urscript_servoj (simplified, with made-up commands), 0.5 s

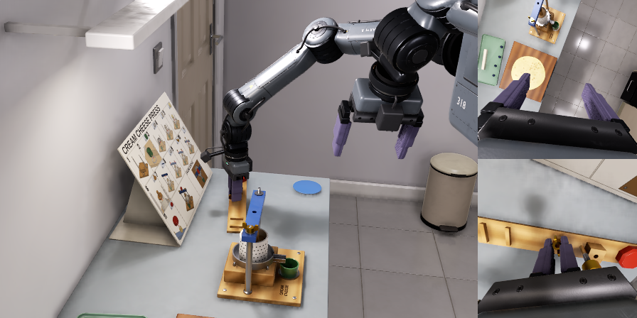R joints 78 51 -123 61 -48 12 -84, 489 -514 36, 0 0 -100, 20 -98 0, 15. L joints 133 56 -102 125 -73 39 -107, 379 173 504, 1 -35 -94, -99 9 -4, 94. Torso joints 585. Base. Camera 729 1018 907, -14 -89 -44, -99 15 3
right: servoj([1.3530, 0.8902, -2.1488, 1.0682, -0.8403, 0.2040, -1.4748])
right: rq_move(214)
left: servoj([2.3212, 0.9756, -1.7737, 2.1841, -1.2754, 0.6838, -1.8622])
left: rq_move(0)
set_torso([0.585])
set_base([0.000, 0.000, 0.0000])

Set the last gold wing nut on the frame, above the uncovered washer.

right: servoj([1.5873, 0.9998, -2.1341, 1.4078, -1.0353, 0.0895, -1.5425])
right: rq_move(237)
set_base([0.000, 0.000, -0.0002])
